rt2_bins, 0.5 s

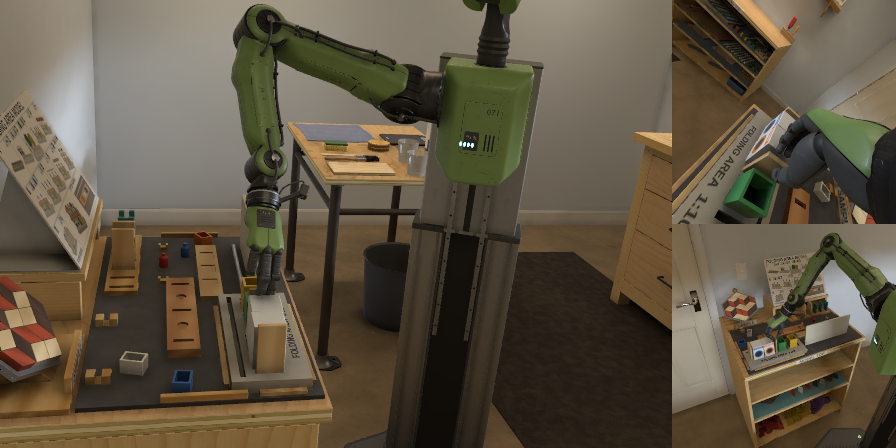R 485 -344 130, 9 -11 -99, 90 43 4, 22, tips 15 28 125, 24 64 124, 8 67 125, -10 40 66. Base. Camera 1655 11 701, -92 -18 -34, -22 97 8

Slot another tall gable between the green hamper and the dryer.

0 128 129 147 128 128 128 188 128 128 128 126 121 128 127 125 127 128 128 128 128 128 128
